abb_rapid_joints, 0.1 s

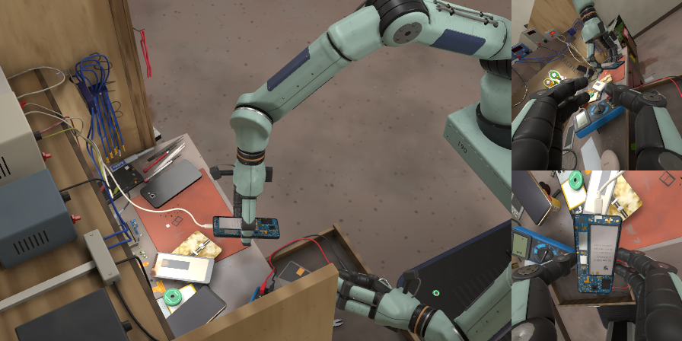R joints -15 51 -35 85 25 47 67, 730 -244 125, 24 25 -94, -38 -87 -33, 63, tips 0 -44 176, 15 41 178, -15 41 178. L joints -3 51 -14 114 84 81 -142, 644 7 195, 45 -88 -16, -74 -27 -61, 26, tips 0 25 176, 15 -23 178, -15 -23 178. Torso joints 533. Camera 1133 664 1650, -26 -54 -80, -88 47 -3
T_ROB_R: MoveAbsJ [-14.6,50.7,-35.4,84.8,24.8,47.5,67.0], vmax, fine, tool0;
T_ROB_R: g_MoveTo 63.1;
T_ROB_R: Set_thumb [0.0,-44.4,176.0];
T_ROB_R: Set_index [15.2,40.9,177.5];
T_ROB_R: Set_middle [-15.2,41.5,177.8];
T_ROB_L: MoveAbsJ [-3.2,51.4,-14.2,114.4,84.4,80.7,-141.7], vmax, fine, tool0;
T_ROB_L: g_MoveTo 26.4;
T_ROB_L: Set_thumb [0.0,25.5,176.5];
T_ROB_L: Set_index [15.2,-23.5,178.2];
T_ROB_L: Set_middle [-15.2,-23.4,178.1];
Set_torso [532.8];

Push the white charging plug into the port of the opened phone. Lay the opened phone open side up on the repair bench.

T_ROB_R: MoveAbsJ [-17.5,52.6,-39.2,84.1,26.3,48.4,76.1], vmax, fine, tool0;
T_ROB_R: g_MoveTo 48.2;
T_ROB_R: Set_thumb [0.0,-7.6,164.9];
T_ROB_R: Set_index [15.2,13.1,169.9];
T_ROB_R: Set_middle [-15.2,14.0,171.4];
T_ROB_L: MoveAbsJ [-1.9,48.6,-14.9,118.6,81.5,81.8,-137.2], vmax, fine, tool0;
T_ROB_L: g_MoveTo 45.6;
T_ROB_L: Set_thumb [0.0,35.6,176.5];
T_ROB_L: Set_index [15.2,-34.6,178.2];
T_ROB_L: Set_middle [-15.2,-34.5,178.1];
